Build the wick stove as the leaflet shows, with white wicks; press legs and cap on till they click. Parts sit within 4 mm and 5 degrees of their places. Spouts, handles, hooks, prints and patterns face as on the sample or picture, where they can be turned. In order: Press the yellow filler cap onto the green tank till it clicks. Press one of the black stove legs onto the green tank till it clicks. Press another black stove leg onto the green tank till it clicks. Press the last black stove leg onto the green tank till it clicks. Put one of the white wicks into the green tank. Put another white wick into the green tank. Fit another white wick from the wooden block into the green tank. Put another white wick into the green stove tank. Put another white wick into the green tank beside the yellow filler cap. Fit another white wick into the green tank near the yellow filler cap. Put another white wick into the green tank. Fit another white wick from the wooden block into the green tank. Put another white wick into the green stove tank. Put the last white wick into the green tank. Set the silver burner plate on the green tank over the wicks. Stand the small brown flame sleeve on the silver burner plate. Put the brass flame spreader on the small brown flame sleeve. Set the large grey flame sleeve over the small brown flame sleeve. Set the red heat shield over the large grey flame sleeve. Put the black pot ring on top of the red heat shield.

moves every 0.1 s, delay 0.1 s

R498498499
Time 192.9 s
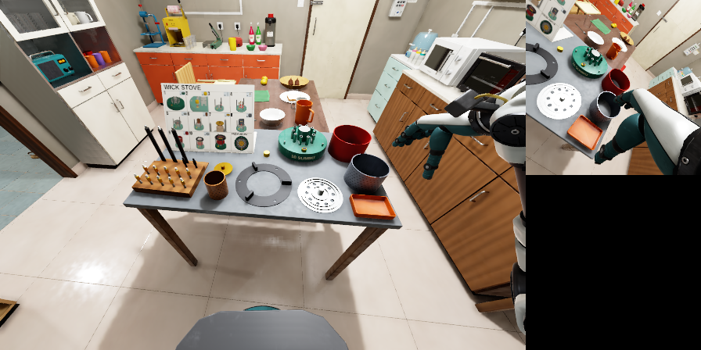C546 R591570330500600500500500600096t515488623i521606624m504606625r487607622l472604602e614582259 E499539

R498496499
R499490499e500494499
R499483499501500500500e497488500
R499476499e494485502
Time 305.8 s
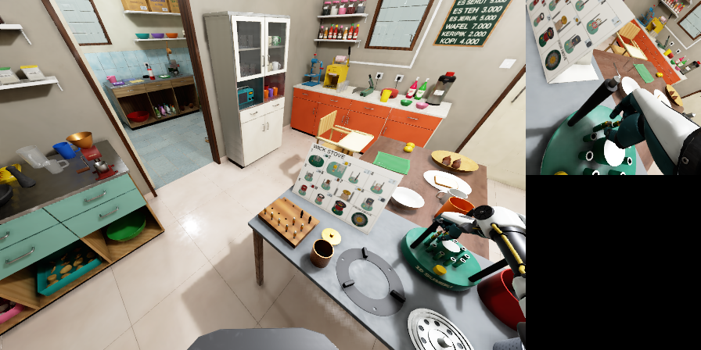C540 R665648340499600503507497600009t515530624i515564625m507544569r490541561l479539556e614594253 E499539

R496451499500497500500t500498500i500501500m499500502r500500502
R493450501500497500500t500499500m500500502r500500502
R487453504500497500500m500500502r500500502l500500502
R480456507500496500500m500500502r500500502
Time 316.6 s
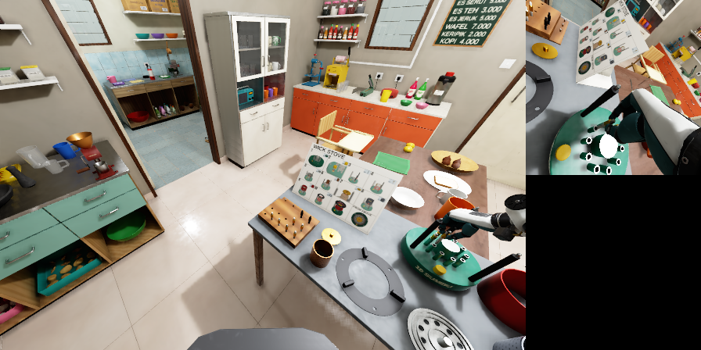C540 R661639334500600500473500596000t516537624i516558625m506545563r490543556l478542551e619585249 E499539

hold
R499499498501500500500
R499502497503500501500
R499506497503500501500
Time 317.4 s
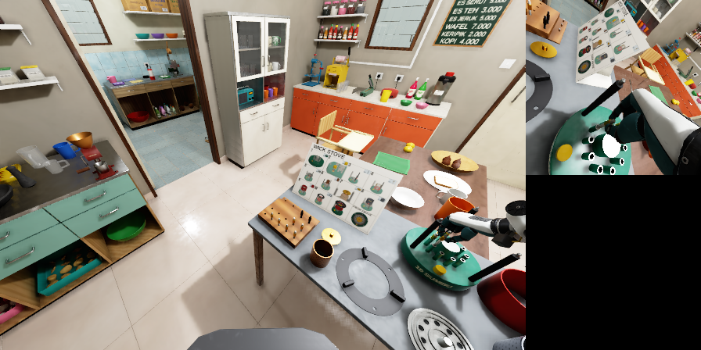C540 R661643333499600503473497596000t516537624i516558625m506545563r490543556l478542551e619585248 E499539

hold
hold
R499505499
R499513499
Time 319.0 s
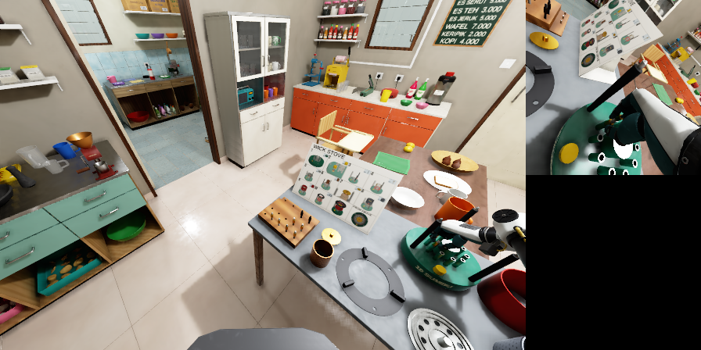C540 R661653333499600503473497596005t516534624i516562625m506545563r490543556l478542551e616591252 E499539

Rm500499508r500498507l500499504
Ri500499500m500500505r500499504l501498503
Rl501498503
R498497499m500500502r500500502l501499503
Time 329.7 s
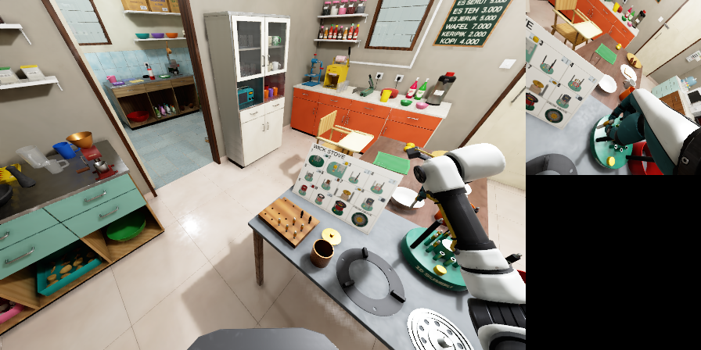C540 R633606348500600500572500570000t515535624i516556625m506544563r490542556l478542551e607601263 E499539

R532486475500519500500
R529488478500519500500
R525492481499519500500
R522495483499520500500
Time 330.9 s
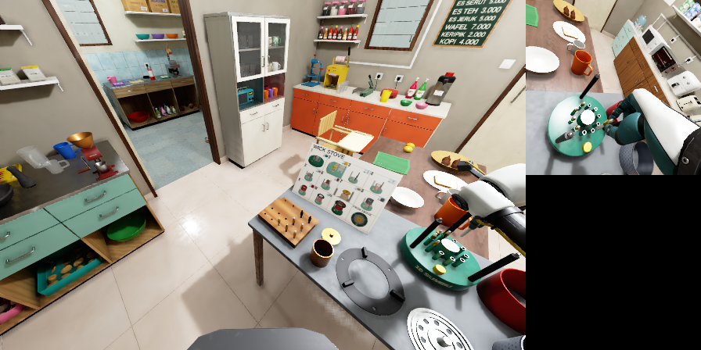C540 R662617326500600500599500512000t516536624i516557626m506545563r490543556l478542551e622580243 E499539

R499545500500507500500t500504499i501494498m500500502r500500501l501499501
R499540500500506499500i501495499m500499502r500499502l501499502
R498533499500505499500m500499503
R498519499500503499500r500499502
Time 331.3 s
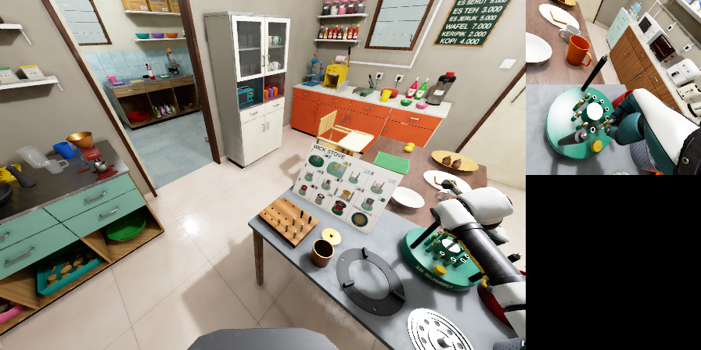C540 R663636325500600500600500503001t516535624i516557626m506544565r490542557l479541552e614598247 E499539

R499508499l500500501
hold
hold
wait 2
R498501499500500497500
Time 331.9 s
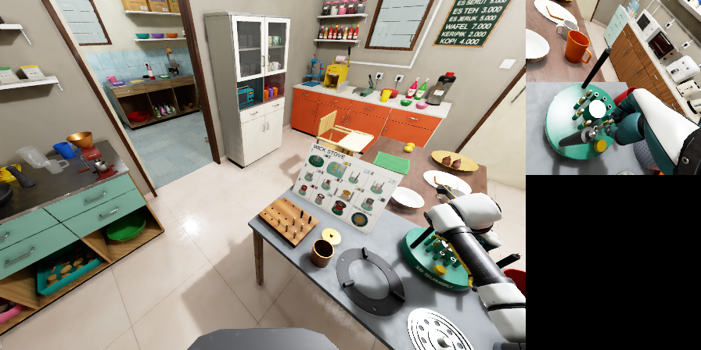C540 R663639325500600500600500501001t516535624i516557626m506544566r490542559l478541553e611602248 E499539

R497503498501500494500
R497506498501500495500
R498505498
R498503499
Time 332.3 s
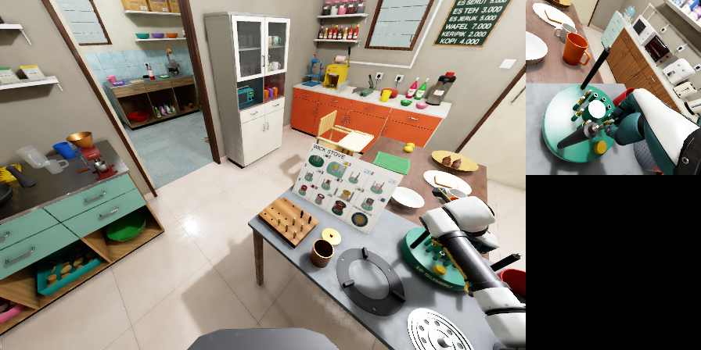C540 R662641325506600500600494501001t516535624i516557626m506544566r490542559l478541553e610604247 E499539

hold
R499499500
hold
hold
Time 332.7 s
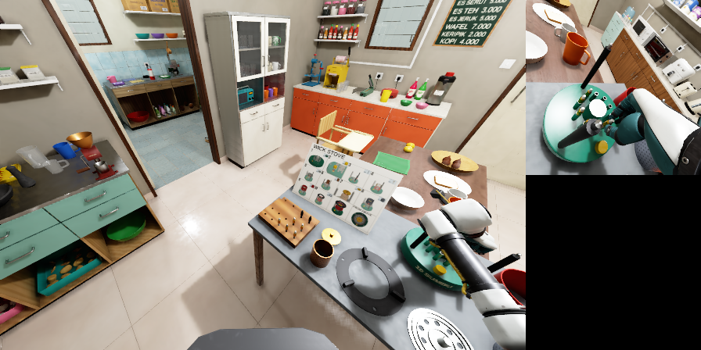C540 R662642325506600501600494501001t516535624i516557626m506544566r490542559l478541553e609605247 E499539

R499505500
R499513500
R499520499i501494498m500500501
R498523499t500506498i501493497m500501500
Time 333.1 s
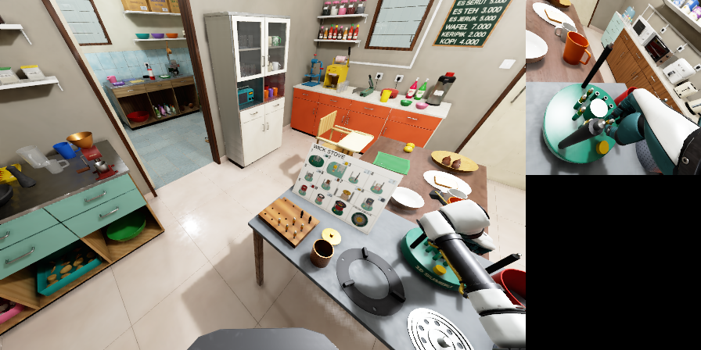C540 R663644325506600501600494501001t516535624i516557626m506544566r490542559l478541553e608606247 E499539

R499523499t500507498i501492497m500500499r500501499l501500499
R499520500t500508498i501491497m500500498r500501498
R499512500t500509497i501490496m500500497l500501498
Rt500507498i501492497m500500498
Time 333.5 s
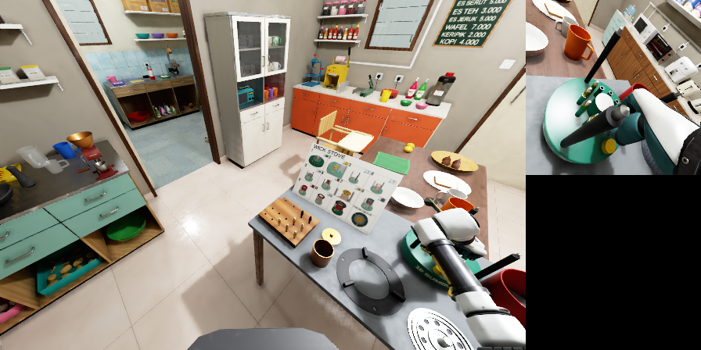C540 R663652325506600501600494501000t516535624i516557625m506544566r490542558l479541553e605610248 E499539

R498499499t501503499i501498499m500500501r500500501l500500501
R498496500t501499500i500501500
Rt501496500i500503500
Rt500495500i499504500
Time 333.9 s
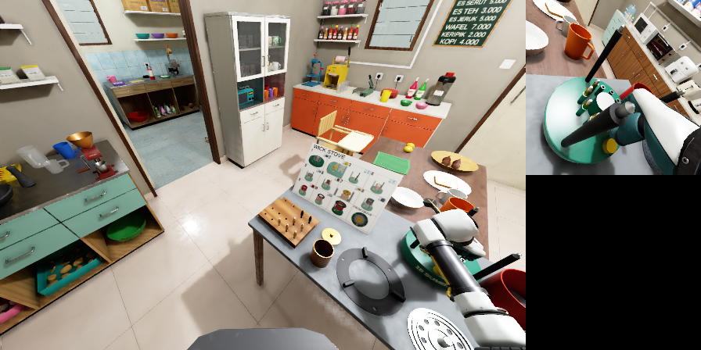C540 R663653325506600501600494501002t516535624i516558625m507544565r490542558l478541553e605610248 E499539

hold
Rt500498500i500504500m500500502r500499501l500499501
R499497499t500499500i500503500m500498504r500498503l501498503
Rm500499504r500498504l501499504
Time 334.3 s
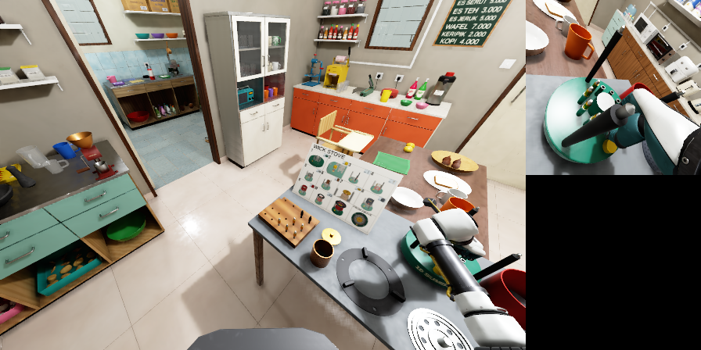C540 R662652325506600501600494501008t516530624i516562625m507544566r490542559l478541553e605610248 E499539

Ri499501500m500499504r500498504l501499504
R499493500m500499503r500499503l500500503
R499483500m500500502r500500502
R494475495m500500502r500500502l500500502
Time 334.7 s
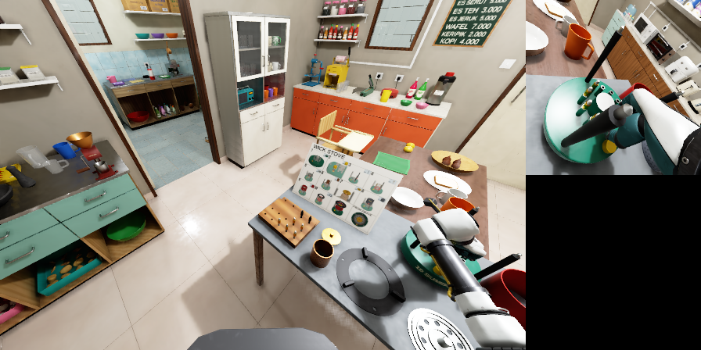C540 R662652325506600501600494501009t516530624i515564625m507543571r490540563l479539558e605610248 E499539

R485471487
R478476482t499498500i500501500m500501502r500500502
R477485483
R483494487
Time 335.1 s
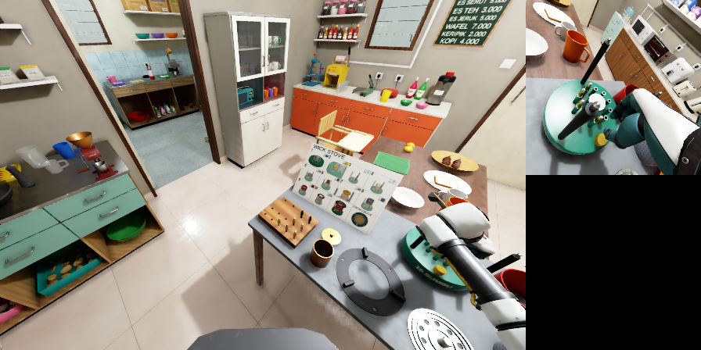C540 R658642321507600501600493501009t515530624i515565625m507543573r490540566l479539560e613601240 E499539

hold
R497499499
hold
hold
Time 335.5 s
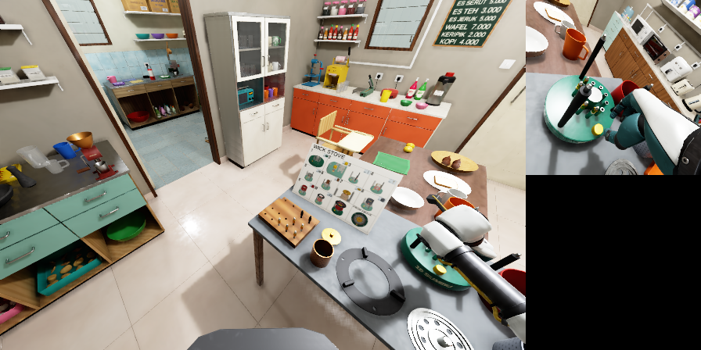C540 R653641318506600501600494501012t515528624i515565625m507543574r490540566l479539560e616596236 E499539

hold
hold
B498499502
R499498500 B493496507
B485492515
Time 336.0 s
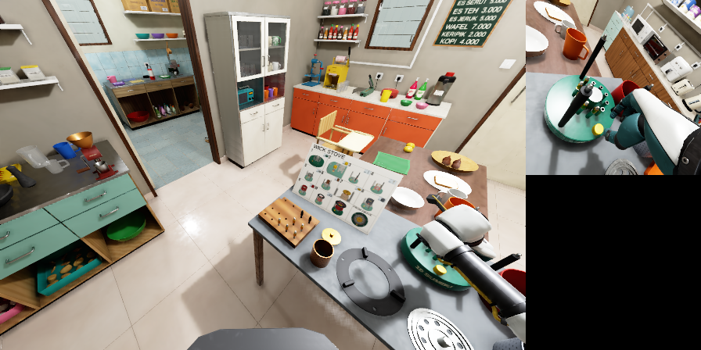C540 R653641318506600501600494501012t515528624i515565625m507543574r490540566l479539560e616596236 E499539

B476488522
B470484529
B465481534
B462479537
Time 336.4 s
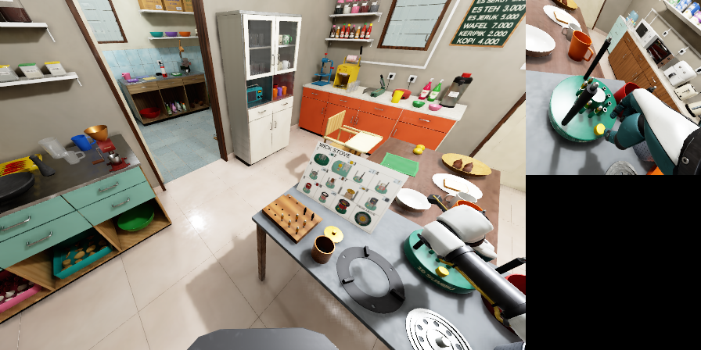C540 R654641318506600500600494501012t515528624i515565625m507543574r490540566l479539560e617595235 E499539

B461478538
B462479537
B464480535
B468482532
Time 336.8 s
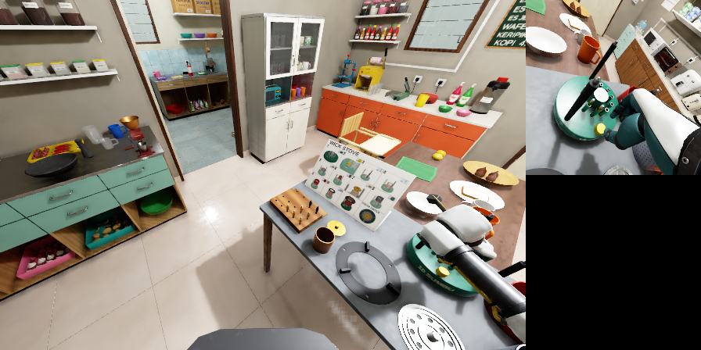C540 R654641318506600501600494501012t515528624i515565625m507543574r490540566l479539560e616596237 E499539

B473485527
B480489520
B487493513
hold
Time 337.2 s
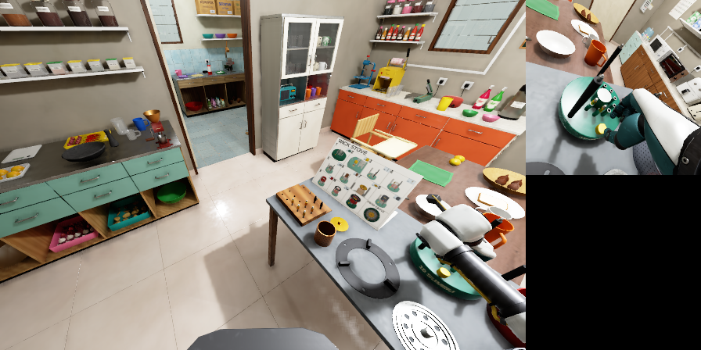C539 R653641319506600501600494501012t515528624i515565625m507543574r490540566l479539560e615596237 E499539

hold
R497499503 B500500500
R490500507499496499500
R482501512499492499500
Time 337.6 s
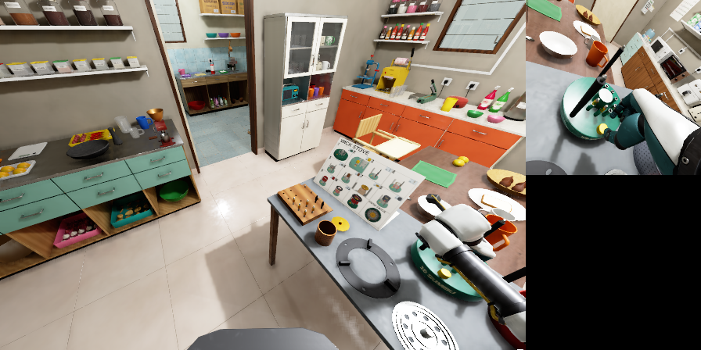C540 R653641318506600501600494501012t515528624i515565625m507543574r490540566l479539560e616597236 E499539

R470502520498488499500
R460502528498485498500
R454503533497482497500
R453504534497481497500
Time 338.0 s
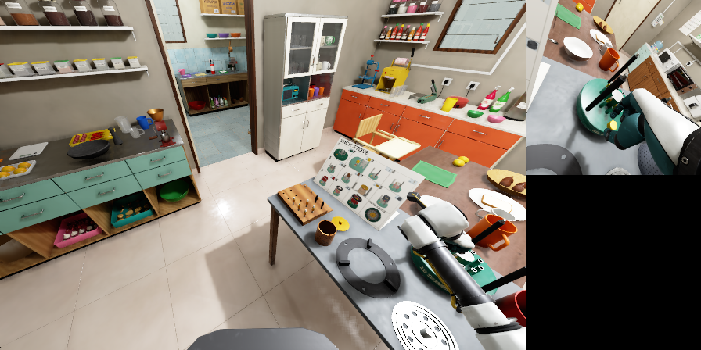C540 R642642326508600499598493516012t515528624i515565625m507543574r490540566l479539560e605611243 E499539

R453504533497482497500
R454504533497482498500
R455504532497482498500
R454504532497481497500
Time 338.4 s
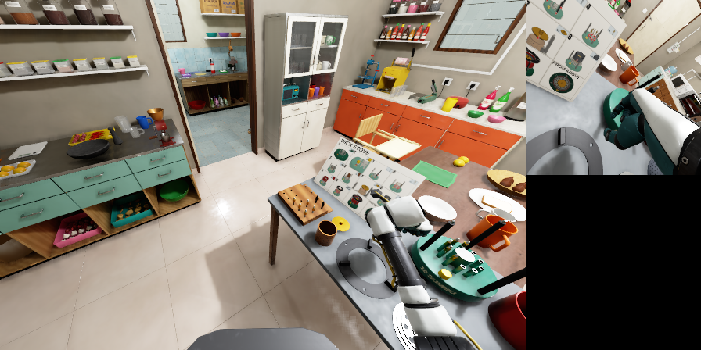C540 R624644340512599497590490542012t515528624i515565625m507543574r490540566l479539560e585625255 E499539

R454504532497481497500
R454503532497481498500
R454504531497482498500
R454504531498482498500
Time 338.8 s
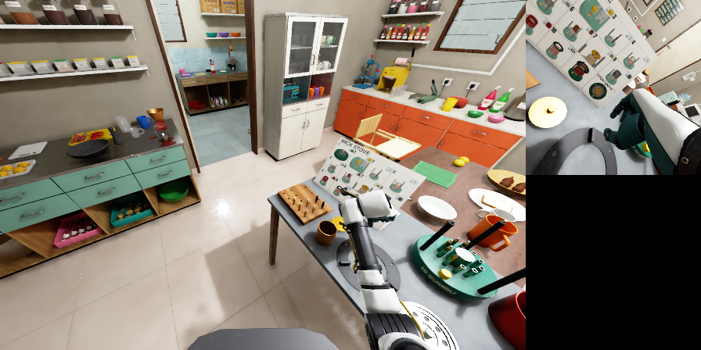C540 R606646354516599496576490565012t515528624i515565625m507543574r490540566l479539560e567629266 E499539

R454504531498482498500
R455503531498482498500
R455503531497482498500
R455503531497482498500
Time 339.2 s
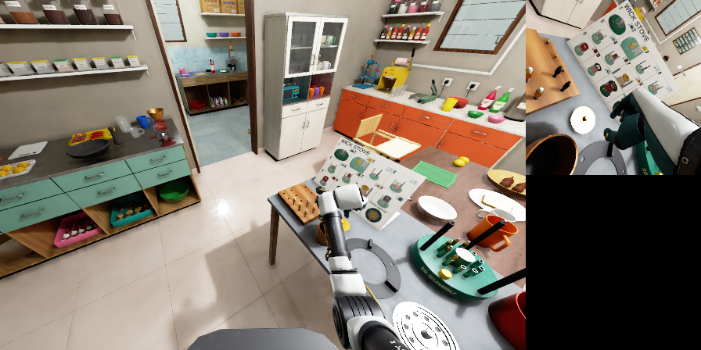C540 R588648367520598497556491582012t515528624i515565625m507543574r490540566l479539560e551628274 E499539

R454503531498481498500
R454503531498481498500
R454503531497482498500
R454503531497482498500
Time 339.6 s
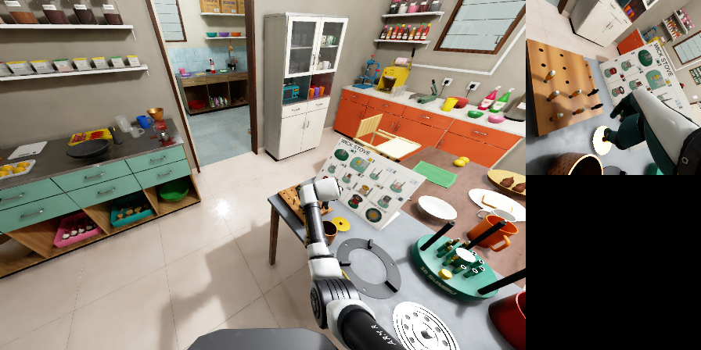C540 R570650381524597498532494594012t515528624i515565625m507543574r490540566l479539560e540623282 E499539

R454504531498482498500
R455504530498482498500
R460503527498482498500
R466502523498483498500
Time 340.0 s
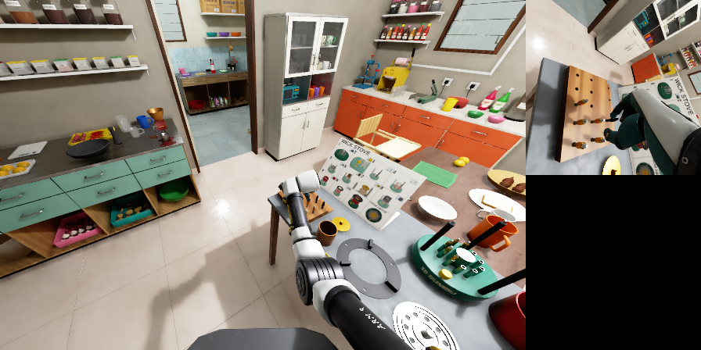C540 R552652394528596500507498600012t515528624i515565625m507543574r490540566l479539560e532614291 E499539

R476507515499489499500
R484511509
R493509503
hold
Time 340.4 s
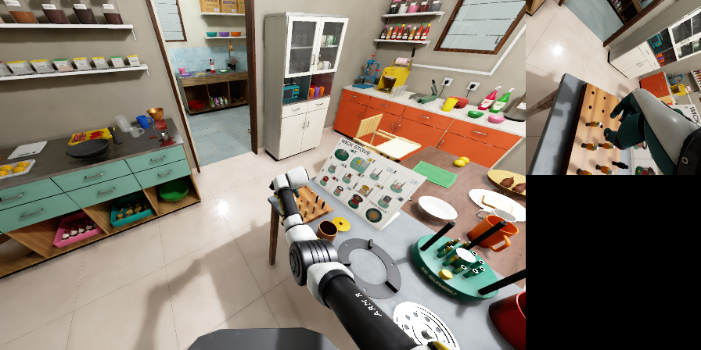C540 R541656401529596503491500600012t515528624i515565625m507543574r490540566l479539560e529606297 E499539

R500498499
hold
hold
R500508498
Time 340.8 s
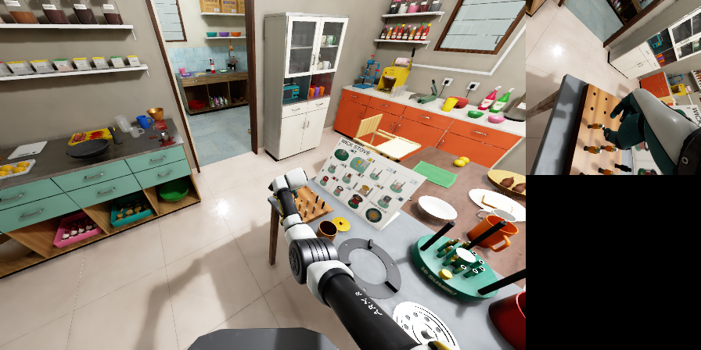C540 R540657402529596503491500600012t515528624i515565625m507543574r490540566l479539560e529606297 E499539

R500516497t500504500i500496500
R500520497
R499516498i500495500
R499509499t500503500i500495500
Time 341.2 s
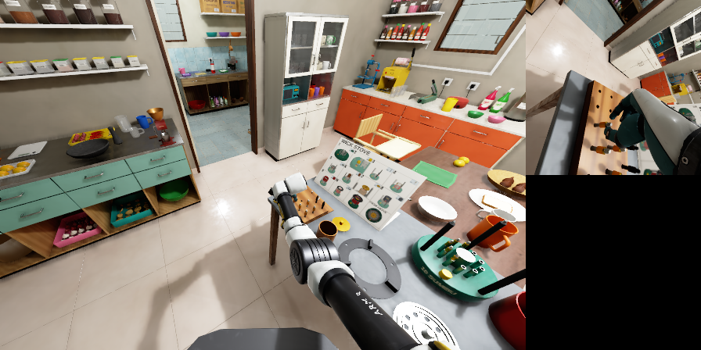C540 R541664401529596503491500600007t515531624i515562625m507543574r490540566l479539560e530606297 E499539

Rt500503500i500495500
Ri501495500
Rt500503500i501495500
Rt500501500i500497499
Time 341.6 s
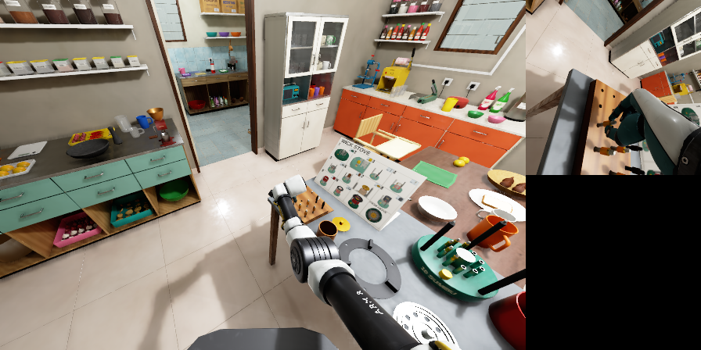C540 R541665401529596503491500600003t515533624i516558626m507543574r490540566l479539560e530606298 E499539

Rt501506498i501494497m500500499r500501498l500500498
Rt501510497i501490496m500500497r500500497l501500497
Rt501511496i502490496
Rm500500497r500500497l501501497
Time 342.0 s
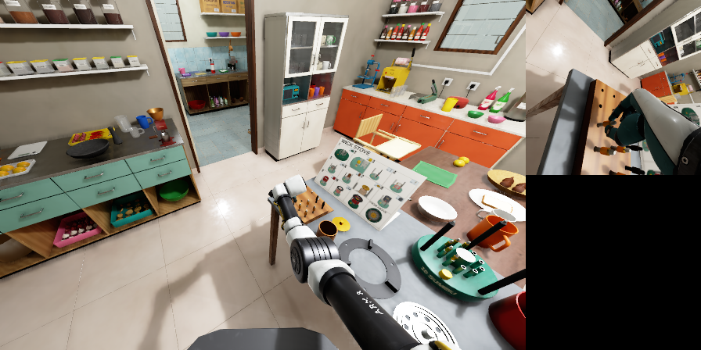C540 R541665401529596503491500600001t515534624i516556625m507544572r490540564l479539558e530606298 E499539

R499492499500501500500m500500497r500500497
R499481498500502500500m500500497r500500497l500500498
R500468498500503500500t501510497m500500497r500500497l500500498
R503459496500503499500
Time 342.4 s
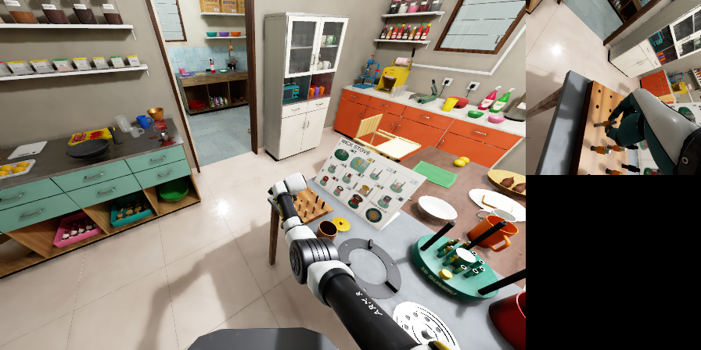C540 R541661401529596502493500600001t515534623i517556625m507544569r490540561l479540555e529606297 E499539

R507455492500503499500m500500497r500501497l500501498
R513457486499504500500
R519464481499506500500m500500497r500501498l500501498
R524471478500508500500
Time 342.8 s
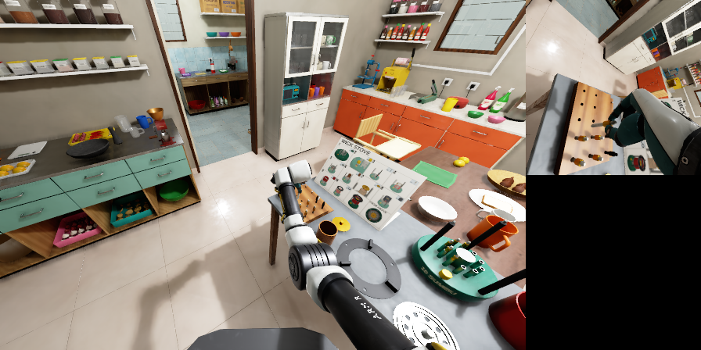C540 R545644397529596501498500600001t515534623i517556625m507544566r490541558l479541553e529608295 E499539

R527480475500511500500m500501498r499501499l500501498
R529486474500515500500
R532490471499517499500
R536492467499516499500r500501499
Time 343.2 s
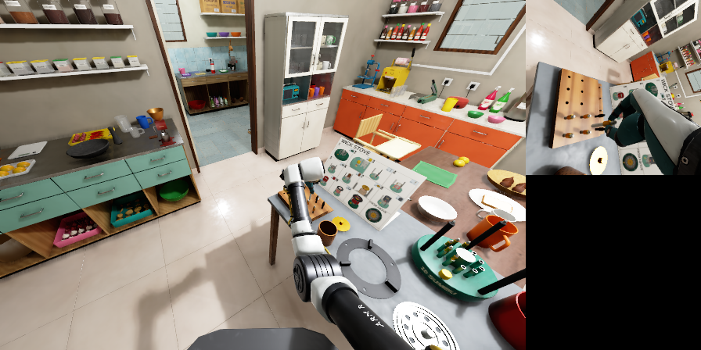C540 R556637387528596496515500599001t515534623i517556625m507545563r490542557l478542551e532614291 E499539

R541492464499514499500
R542492463500514500500
R543491463500514500500
R542491464500514500500
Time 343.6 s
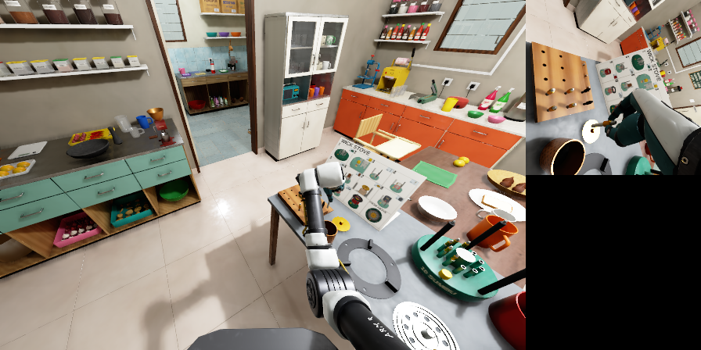C540 R573634372527596490536500593001t515534623i517556625m507545563r490542556l478542551e539621285 E499539

R543491465499514499500
R544492466499514499500
R545492467499513500500
R545491468500513500500
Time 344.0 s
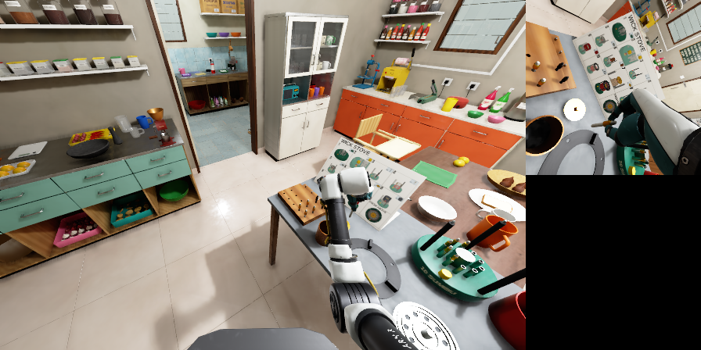C540 R591632358525596485553500585001t515534623i517556625m507545563r490542556l478542551e552625279 E499539

R546491468500514500500
R547492469500514500500
R547491471499514499500
R548491472499514499500t502510497m500500499r500501500
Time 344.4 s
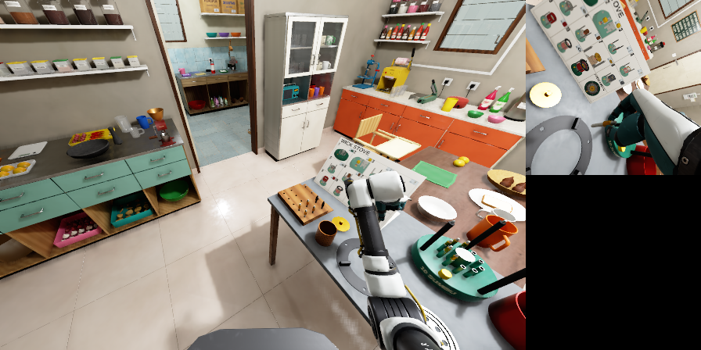C540 R610629345521596480568500573001t515534623i517556625m507545563r490542556l478542551e572625271 E499539

R548491473500514500500
R549491474500513500500
R549491474500513500500
R550491474500514500500
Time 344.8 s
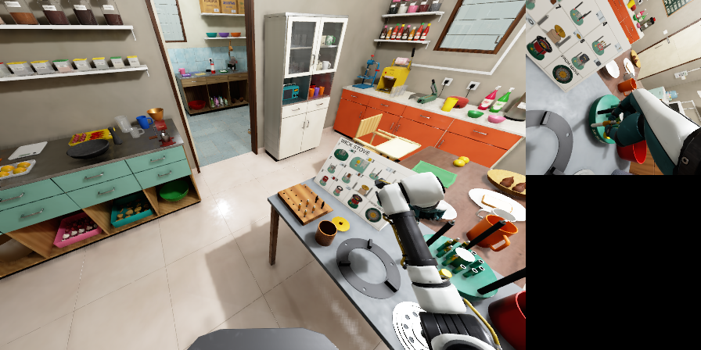C540 R631626334517595476581500558001t516534624i517556625m507545563r490543556l478542551e592617262 E499539

R550491476500514499500
R550491477500513499500
R545492479500514500500
R537494482500517500500
